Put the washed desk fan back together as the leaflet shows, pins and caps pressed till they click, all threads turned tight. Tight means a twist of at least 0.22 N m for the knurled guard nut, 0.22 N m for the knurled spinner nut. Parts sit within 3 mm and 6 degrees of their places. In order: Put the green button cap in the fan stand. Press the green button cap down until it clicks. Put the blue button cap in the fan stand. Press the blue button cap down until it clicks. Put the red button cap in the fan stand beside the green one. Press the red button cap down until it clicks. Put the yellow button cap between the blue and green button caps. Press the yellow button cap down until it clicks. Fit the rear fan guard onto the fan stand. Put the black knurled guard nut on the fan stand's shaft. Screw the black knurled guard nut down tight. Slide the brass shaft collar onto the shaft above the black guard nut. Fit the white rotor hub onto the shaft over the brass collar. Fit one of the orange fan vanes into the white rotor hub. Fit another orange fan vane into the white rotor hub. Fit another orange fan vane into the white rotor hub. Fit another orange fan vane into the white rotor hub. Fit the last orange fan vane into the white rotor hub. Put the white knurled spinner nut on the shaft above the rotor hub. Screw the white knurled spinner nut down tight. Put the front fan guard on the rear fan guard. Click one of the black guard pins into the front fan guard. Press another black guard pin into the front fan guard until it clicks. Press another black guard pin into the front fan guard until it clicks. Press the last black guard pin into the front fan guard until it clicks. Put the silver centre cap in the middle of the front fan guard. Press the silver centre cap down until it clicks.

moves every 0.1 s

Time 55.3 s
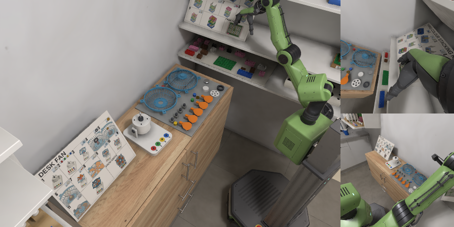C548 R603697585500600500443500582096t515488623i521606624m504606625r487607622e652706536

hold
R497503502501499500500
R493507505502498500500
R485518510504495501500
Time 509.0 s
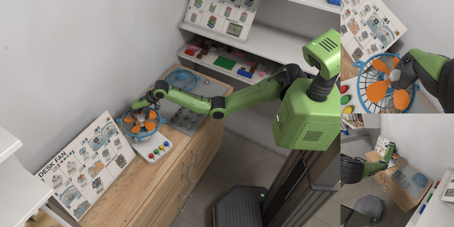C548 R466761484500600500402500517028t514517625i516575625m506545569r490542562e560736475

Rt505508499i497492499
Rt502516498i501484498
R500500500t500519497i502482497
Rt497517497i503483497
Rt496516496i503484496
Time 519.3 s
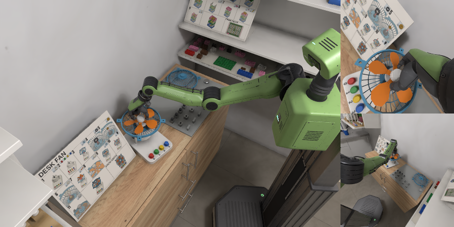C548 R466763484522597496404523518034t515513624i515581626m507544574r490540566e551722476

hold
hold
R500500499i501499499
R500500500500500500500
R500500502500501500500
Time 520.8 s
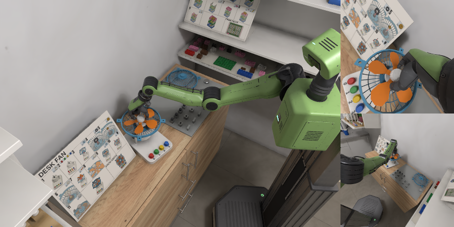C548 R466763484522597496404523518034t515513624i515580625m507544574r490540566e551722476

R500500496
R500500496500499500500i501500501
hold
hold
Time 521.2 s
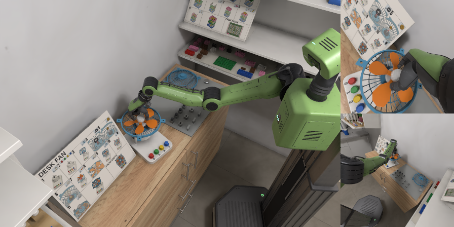C548 R466763483522597496404523517035t515513624i514581626m507544574r490540566e551722476

R500500499500500500500
R500500500500501500500i502498500
R500498501
R500495502
R499491500
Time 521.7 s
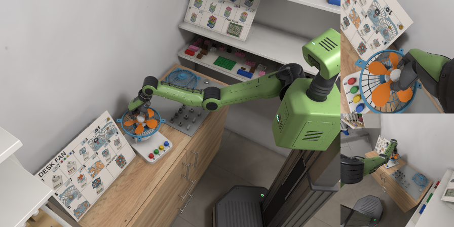C548 R466762484522597496404523518034t515513624i515581626m507544574r490540566e551722476

R497490498
R495491491500497500500
R494494484500494500500i499500500
R492496478500492500500
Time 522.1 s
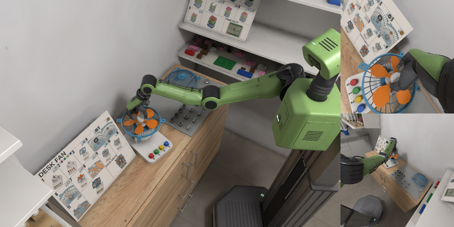C548 R465759481522597496404523515034t515513624i516580626m507544574r490540566e549718474

R492498475500492500500
R493500477500493500500
R494503480500494500500
R496507488
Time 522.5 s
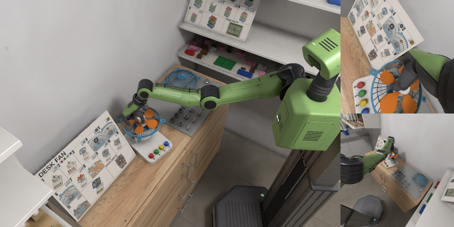C548 R461758471523597499403523504034t515513624i515580626m507544574r490540566e546713470

R498509496
R500509500
R500507500
hold
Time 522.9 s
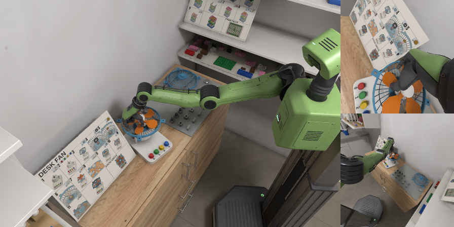C548 R461762470523597499403523503034t515513624i515580626m507544574r490540566e546713469

hold
hold
hold
R499500502
R498500505500501500500
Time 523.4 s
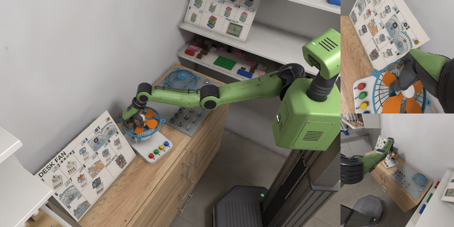C548 R461762471523597499403523503034t515513624i515580626m507544574r490540566e546713469

R498499506500502500500
R499499504
R499499503
R499500502
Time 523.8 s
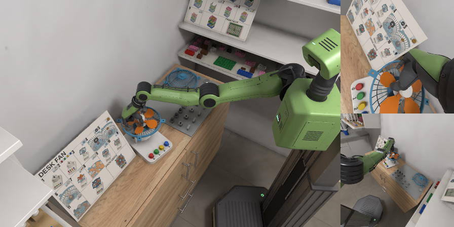C548 R460762472523597499403523505034t515513624i515580626m507544574r490540566e546711470

hold
hold
R501499499
R502498498
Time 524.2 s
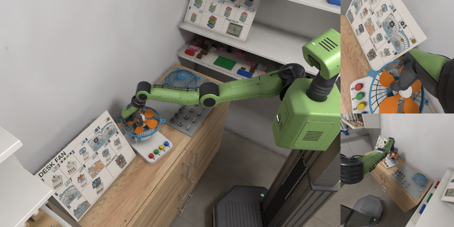C548 R460762473523597499403523505034t515513624i515580626m507544574r490540566e546711470

R501495497
R501491498
R500488499
R500489500501499501500
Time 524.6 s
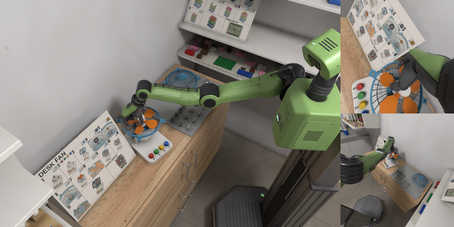C548 R460759472523597499403523505034t515513624i515580626m507544574r490540566e546711470

R502493503503494503500
R505498506506490505500
R508500510507488507500
R509500514508489508500
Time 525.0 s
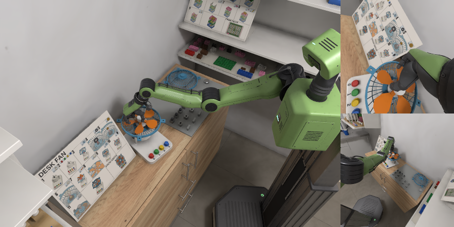C548 R462757474515599508401516494034t515513624i515580626m507544574r490540566e549720471

R510501516509490508500
R510500516509491508500
R510500513508492508500
R508501511508493507500
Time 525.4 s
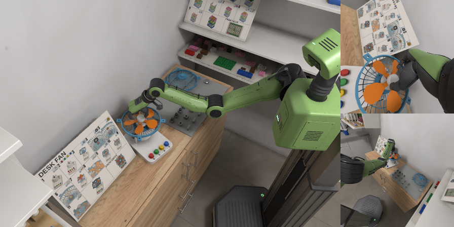C548 R465757481501598522402505482034t515513624i515580626m507544574r490540566e556732473

R506502507507493506500
R503503504506493505500
R501507501505495503500
R501510500503497502500
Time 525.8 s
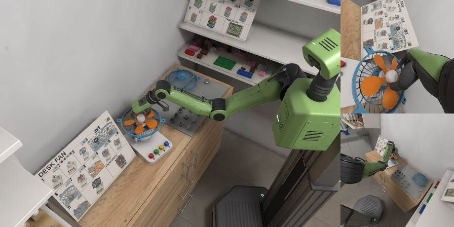C548 R467758484492595530404500473034t515513624i515580626m507544574r490540566e561737473

R500510499
R500509499
R500506500
R500503500
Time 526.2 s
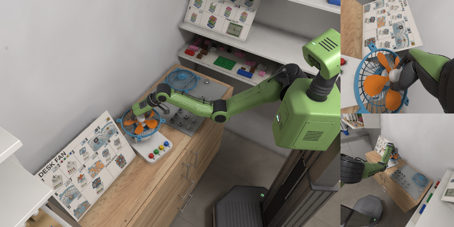C548 R467762484491595531404500472034t515513624i515580626m507544574r490540566e562739473

R500501500
hold
hold
Rt500505500i500495500
hold
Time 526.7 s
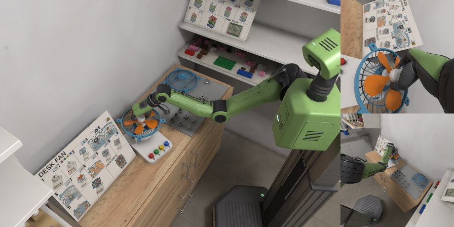C548 R467762484491595531404500472030t515515625i515577626m507544574r490540566e562739473

Rt500505500i500494500
Rt500504500i500494500
Rt500504500i500496500
Rt500504500i500499500
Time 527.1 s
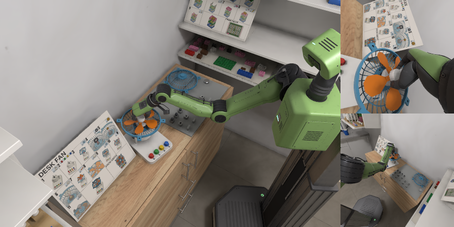C548 R467762484491595531404500472025t515519625i515574626m507544574r490540566e562739473

Ri501493498
Rt501511498i502486497m500500498r500500498
Rt502519495i503477494m500500497r500500497
Rt502524493i503473492m500500497
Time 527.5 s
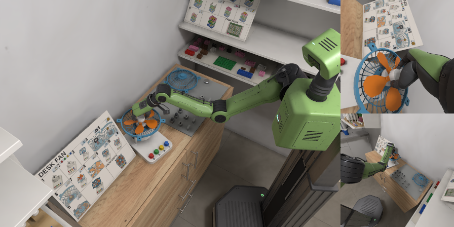C548 R467762484490595531404499472023t515520624i515573626m507544571r490540564e562739473

Rm500500497r500500497
Rt501524494i504473492m500500497r500500497
Rt501523494m500500497r500500497
Rm500500497r500500497
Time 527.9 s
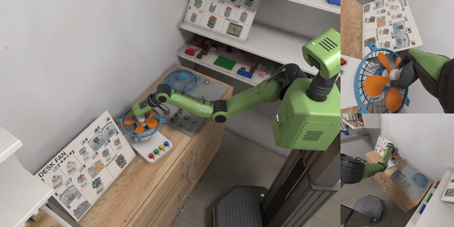C548 R467762484490595531404499472022t516521624i514573625m507544568r490540561e562740473

Rm500500497r500501497
Rm500500497
Rt500523494m500500497r500501498
Rm500501498r500501498
Rm500501498
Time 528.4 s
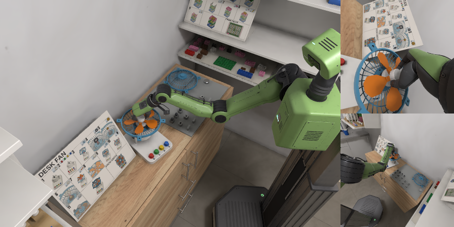C548 R467762484490595531404499472022t516521624i514573625m507544563r490542557e562740473

Rr499501499
Rr499501499
Ri505473492
hold
Rt500523494
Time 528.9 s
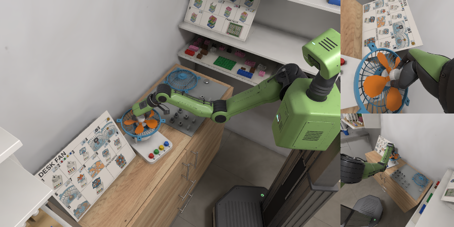C548 R467762484490595531404499472023t516521624i515573626m507545563r489543555e562740473

hold
hold
hold
Rt499523494
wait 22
R500500500500500498500
R500499500498502498500
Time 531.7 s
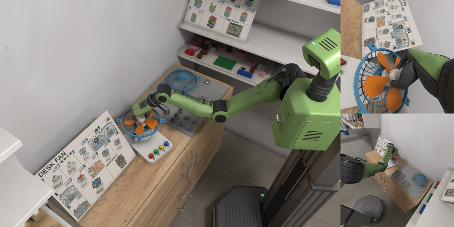C548 R467762484490595530404499473023t515521624i515573626m507545563r489543555e562740473

R500499500496505498500
R500499501495507497500
R500499501494508497500
R500499502493510498500t502523494
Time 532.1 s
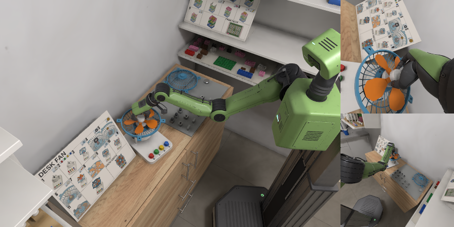C548 R466762483495597523401499483023t513521624i516573626m507545563r489543555e561738473

R500499502493510498500
R500499503493510498500t504524494
R500499503493511498500
R500499503493511498500t505524494
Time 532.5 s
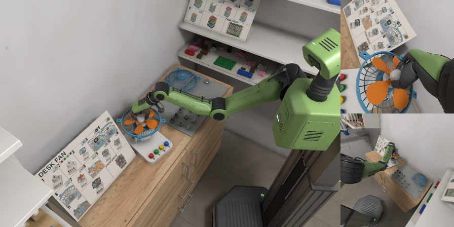C548 R466762483498599513400499498020t513521624i517568625m507545563r489543555e560737474

R500499503493511498500t504525493i501479493
R501499503493511499500
R501499504493511500500
R501499504493511500500t506525493i503480494
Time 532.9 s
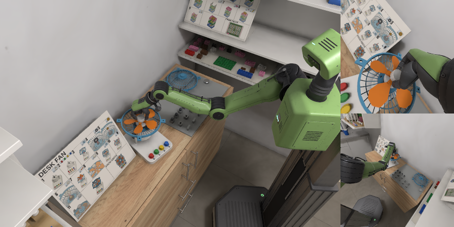C548 R466762483500600502401499514020t510521624i515568625m507545563r489543555e560737475

R501499504493511500500t506524494
R501499504493511501500
R501499504493511501500
R502499504493510502500t510524494
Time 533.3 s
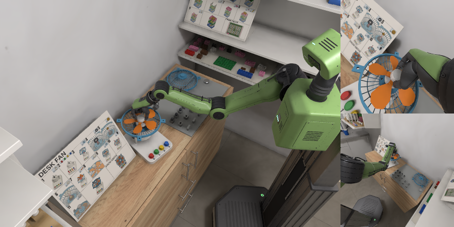C548 R466762483498600492404500529020t508522624i517568625m507545563r489543555e560737476

R502499504494510502500
R502499503494509502500
R501499503496507501500
hold
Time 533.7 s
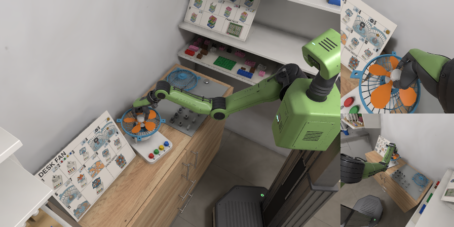C548 R466762484494599486407500538019t508522624i517568625m507545563r489543555e562738476

R501499502t512523494
hold
hold
R501499502502498500500
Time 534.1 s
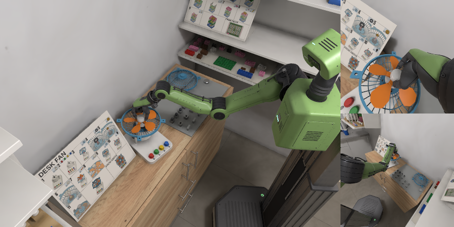C548 R466762484494599486408500538020t509522624i517568625m507545563r489543555e562738476

R501499501504495499500
R501499501506492498500
R500499500507490497500
R500499500508488498500
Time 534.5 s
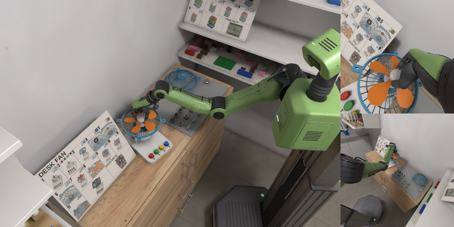C548 R466762484498600493404500528020t513522624i517568625m507545563r489543555e561737476

R500499499508488498500
R500499499508488498500
R501499499508488498500
R501499499508488499500t501525493
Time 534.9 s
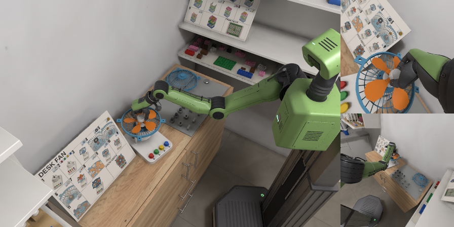C548 R466762484500600506400500508020t519522624i516568625m507545563r489543555e560736475

R501500498508487499500
R501500498509487500500
R501500498508488500500t497524493
R501500498508488500500
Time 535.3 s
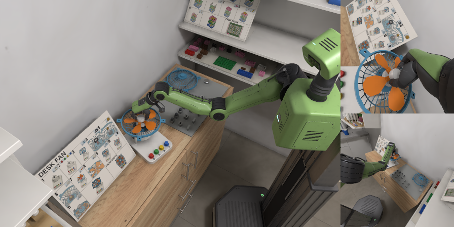C548 R467762484497598518400499491020t520522624i515569625m507545563r489543555e560737474

R501500498508489500500t495523493i504478493
R501500498508489501500
R501500498507490501500t494523493i504477493
R501500498506492500500
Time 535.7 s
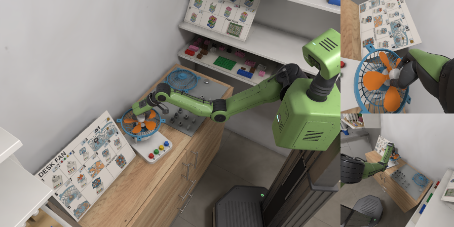C548 R467762484493596528403499477020t519522624i516569625m507545563r489543555e562739473

R500500498504494500500t494522493
R500500499
hold
R500500500501499499500t494523493
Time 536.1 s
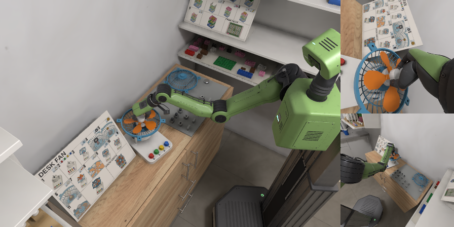C548 R467762484490595531404499473020t517522624i516569625m507545563r489543555e562740473

hold
hold
R500500500500500499500t493523493
hold
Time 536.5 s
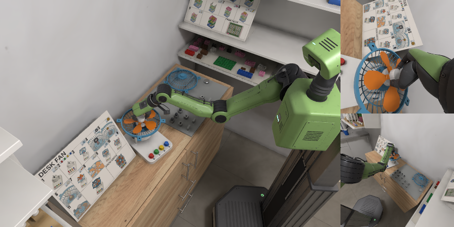C548 R467762484490595531404499472020t516522624i516569625m507545563r489543555e562740473

R500500499502497499500
R501500499507492501500
R501500499509489502500
R501500499509490502500t494523493
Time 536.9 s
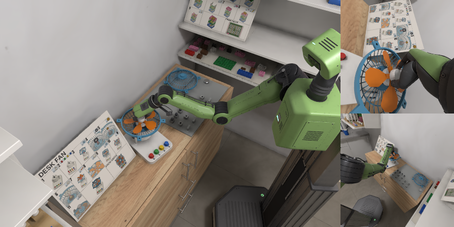C548 R467762483484592537407498464020t515521624i516569625m507545563r489543555e564742472

R501500500507492501500
hold
R500499501
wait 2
Rt497512497i501489497
Rt501500500i500499500
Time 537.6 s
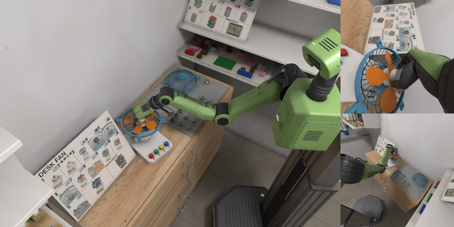C548 R467762483480589541409499458021t513520624i516568625m507545563r489543555e565743471

Rt500499500i500502500
Rt500498500i500503500
Rt499497500i500504500
Rt500493500i500508500m500499503r500499503
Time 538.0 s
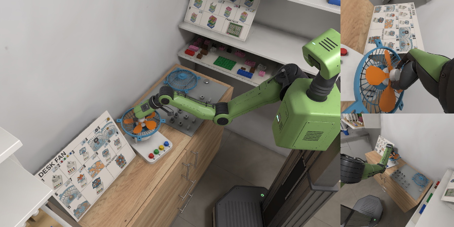C548 R467762483480589541409500458026t513518624i516572625m507545563r489543555e565743471

Rt501494500i500509500m500499507r501498506
Rt501497500i499506500m500499508r501497507
Rt501500500m499499507r500498506
Rm499500505r500500505
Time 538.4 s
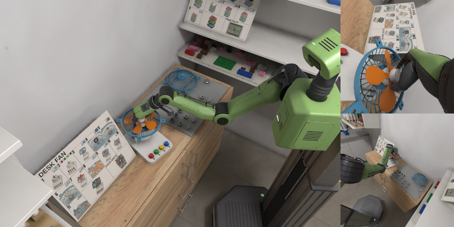C548 R467762483481589541409500458034t514513624i515580625m507543571r490540563e565742471

R500500500498502499500
R499499500495506498500t501500500
R499498500492509497500r500500501
R500497499490511498500m500500501
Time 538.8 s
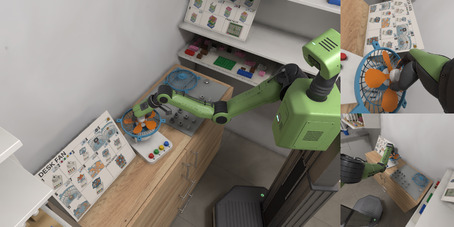C548 R467762483487593535406500466034t515513624i515580625m506543574r490541566e563741472

R500497497489513499500
R500498495488514500500
R499498494488513502500
R497497493488513505500
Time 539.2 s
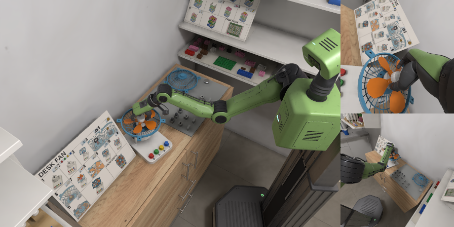C548 R467761481491597520401494485034t515513624i515580625m506543574r490540566e563740472

R496497493488512506500
R494498493489511506500
R493499495490510507500
R492500497491509508500
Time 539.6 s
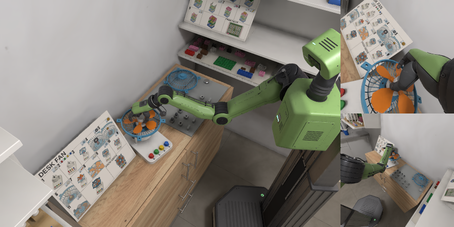C548 R464760478483598507402483503034t515513624i515580625m506543574r490540566e564742471

R493501499493507507500
R496503500496504504500
R499506500498502502500
R500507500
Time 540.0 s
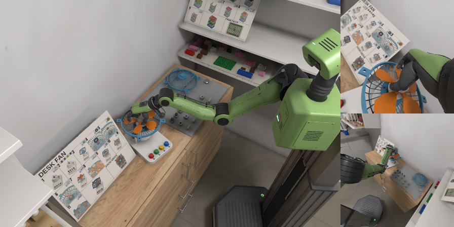C548 R462762477478598502403478510034t515513624i515580625m506543574r490540566e565743471

R501505501
R503502503
R505500504500501500500
R506500504
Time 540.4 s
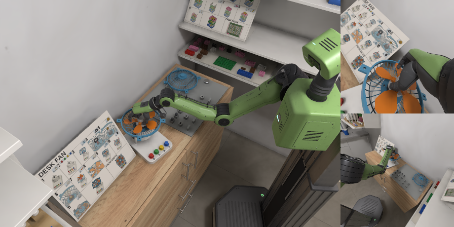C548 R463763478478597502403478511034t515513624i515580625m506543574r490540566e567744472

R506500505500501500500
R506500506500502500500
R505500506
R504500506500501500500t498499500
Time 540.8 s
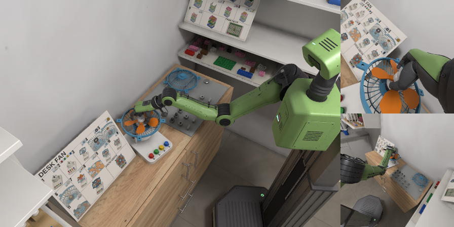C548 R466763481478597503403478513033t517514624i515580625m506543574r490540566e568746473

R503500505500501500500
hold
Rt497498500
hold
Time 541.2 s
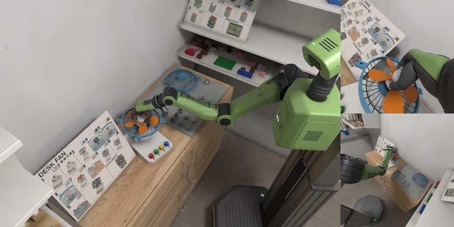C548 R466763482478597503404478514032t516514624i515580625m506543574r490540566e569746474

hold
R500500500t497498500
R499500499
R499498498t497498500
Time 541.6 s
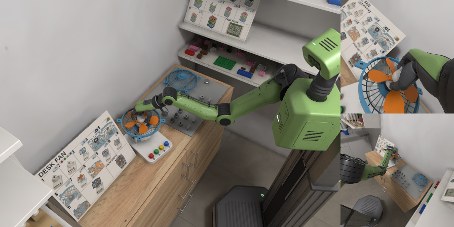C548 R466763482478597503404478514033t515513624i515580625m506543574r490540566e569746474

R499495498500499500500t497498500
R500493498502498498500
R500494498504495496500
R501496499507492494500t499500500
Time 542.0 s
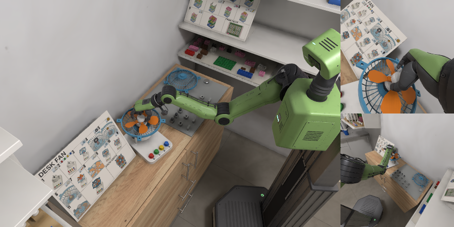C548 R466761481480598505403480510035t513512624i515580625m506543574r490540566e567745473

R502498501510490493500t501501500
R502501501511488493500t502501500
R501502501512487493500
R500503501513486494500
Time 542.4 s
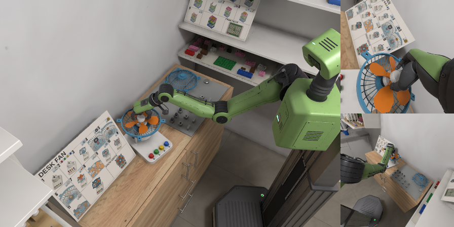C548 R467761483489597520401491488034t514513624i515580625m506543574r490540566e564741473

R500502501513485496500
R500503501513485497500
R500503501512486499500
R500502500509489500500
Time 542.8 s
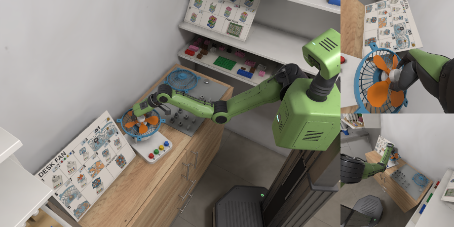C548 R467762483487593535406499467034t514513624i515580625m506543574r490540566e563741472

R501502500506493500500
R500501500503496500500
R500500500
hold
hold
